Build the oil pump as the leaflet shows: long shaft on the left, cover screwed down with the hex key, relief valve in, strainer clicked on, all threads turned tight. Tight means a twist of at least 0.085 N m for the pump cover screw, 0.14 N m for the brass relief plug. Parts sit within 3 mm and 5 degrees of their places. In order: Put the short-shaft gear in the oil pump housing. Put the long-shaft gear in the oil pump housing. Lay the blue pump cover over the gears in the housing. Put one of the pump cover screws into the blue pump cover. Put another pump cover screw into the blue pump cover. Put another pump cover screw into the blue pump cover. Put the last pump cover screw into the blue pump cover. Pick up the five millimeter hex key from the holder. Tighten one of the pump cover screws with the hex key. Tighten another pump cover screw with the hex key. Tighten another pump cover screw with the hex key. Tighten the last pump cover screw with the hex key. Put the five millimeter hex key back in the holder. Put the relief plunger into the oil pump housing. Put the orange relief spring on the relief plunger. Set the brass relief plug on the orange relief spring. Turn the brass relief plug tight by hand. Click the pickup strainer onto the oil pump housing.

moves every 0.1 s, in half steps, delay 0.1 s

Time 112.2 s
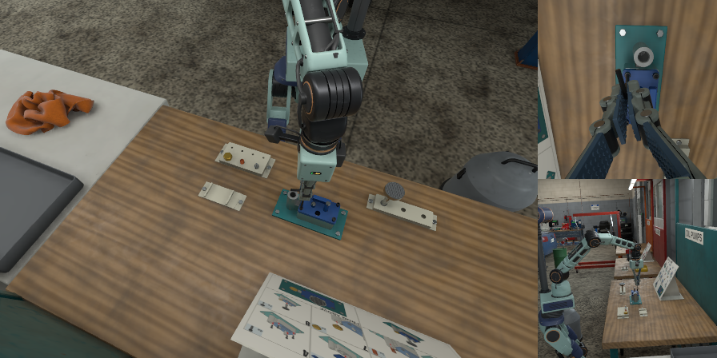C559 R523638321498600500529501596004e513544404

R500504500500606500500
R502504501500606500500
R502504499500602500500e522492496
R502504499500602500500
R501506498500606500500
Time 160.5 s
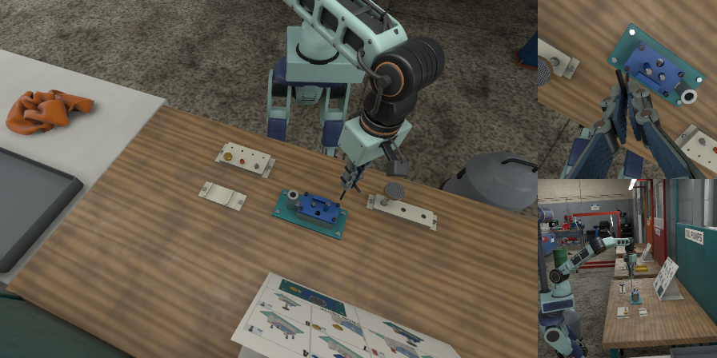C559 R547631322499600499411499455004e504555399

R500500500500502500500
R500504500500522500500
R501508498500544500500
R502510501500556500500
R502510501500562500500
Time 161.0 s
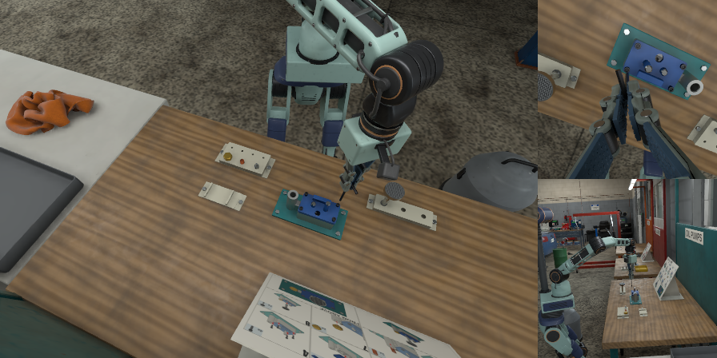C559 R547632322499600499402499482004e505554399

R500510500500562500500e508492500
R500512500500558500500
R500516500500546500500
R502520501500532500500
R502516501500516500500
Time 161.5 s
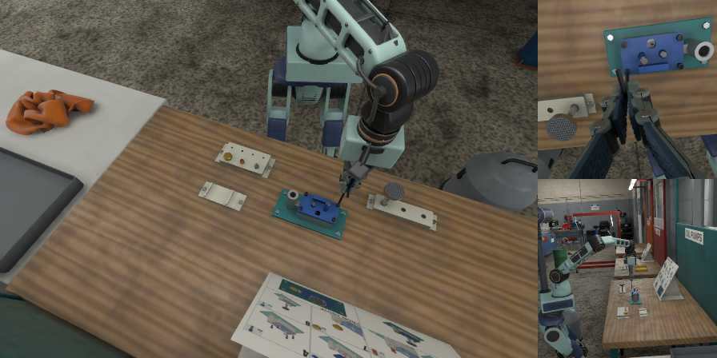C559 R547636322499600499404499529004e508552399

R500510500
R498510499
R500514500
hold
hold
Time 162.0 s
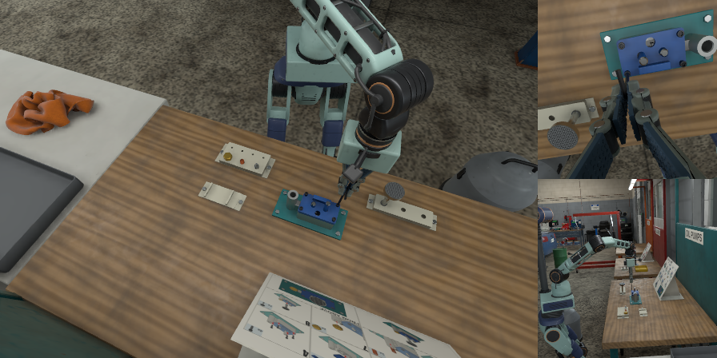C559 R547638323498600499405499531004e508552399

R500496500
R500484500
R500464500
R500454500
R500468500
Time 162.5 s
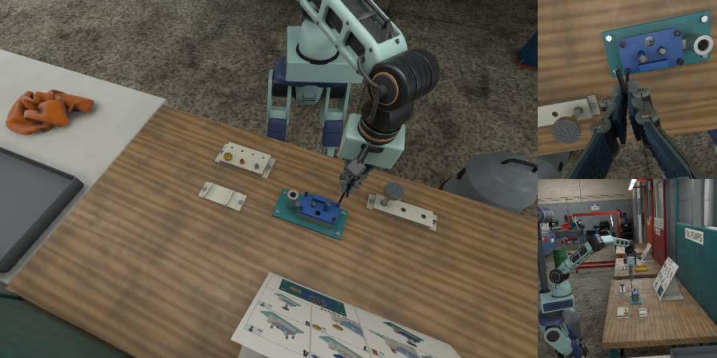C559 R547633322499600499405499531004e508551400

hold
hold
hold
R500504500500510500500
R498508499500522500500
R500512500500526500500
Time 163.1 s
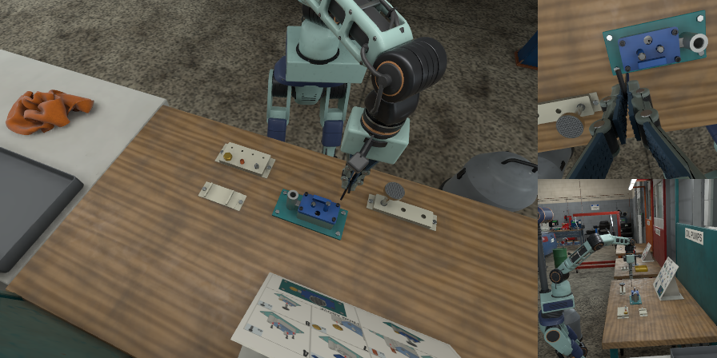C559 R547631323498600499407499536004e509549401

R500512500500526500500e501504496
R500512500500528500500
R500512500500526500500
R500516500500520500500
R500520500500514500500
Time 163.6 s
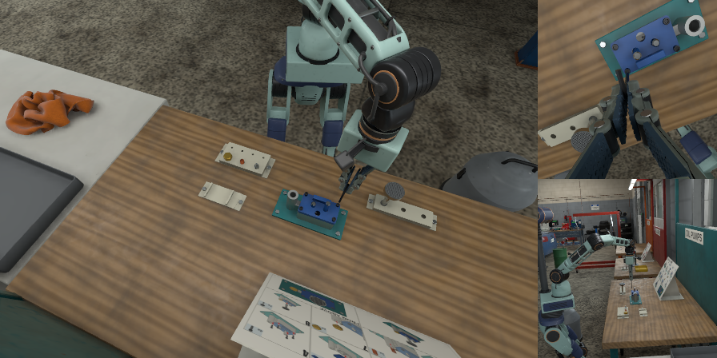C559 R547634322498600499418499558004e510549400

R500516500
R500510500
R502510501
R500512500
R500508500
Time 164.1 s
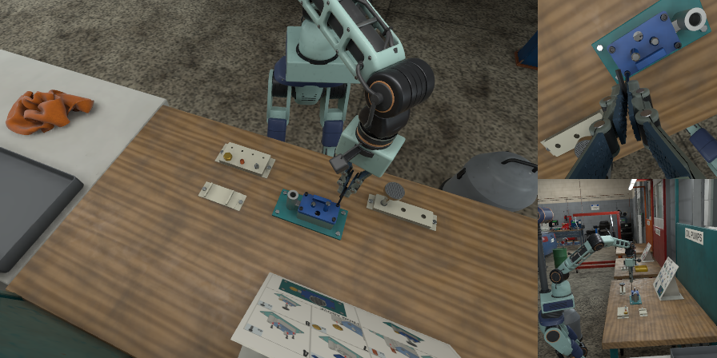C559 R547638322498600499421499561004e510550400

hold
hold
R500502500500544500500
R500502500500588500500
R502504499500604500500e522482502
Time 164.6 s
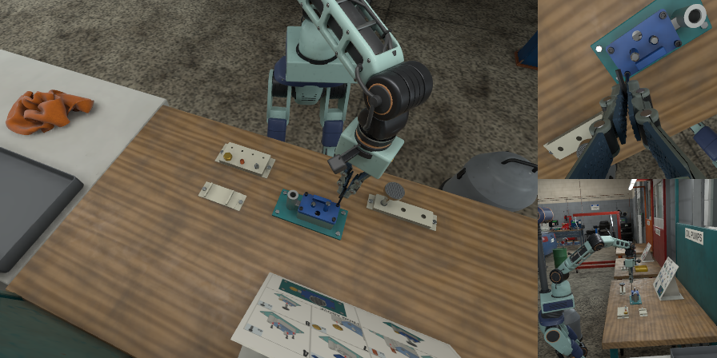C559 R547639322499600499429499571004e511549400

R502504499502604501500
R501504498502604499500
R500504500500602500500
R502504501500602500500
R502504499500602500500
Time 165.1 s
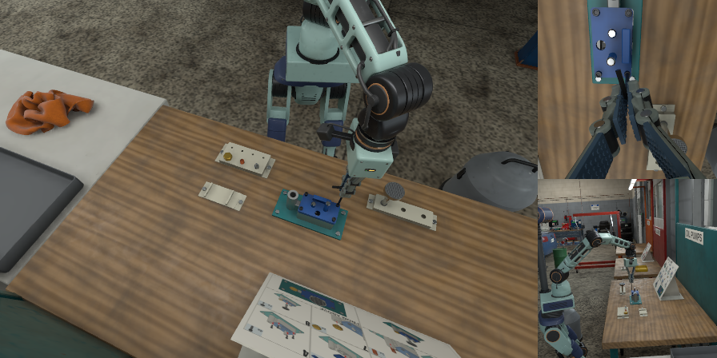C559 R547639322499600500520501598004e518544401

R502504499502604501500e525490501
R502504499502604501500
R501504498500604500500
R500506500500604500500
R500506500500604500500
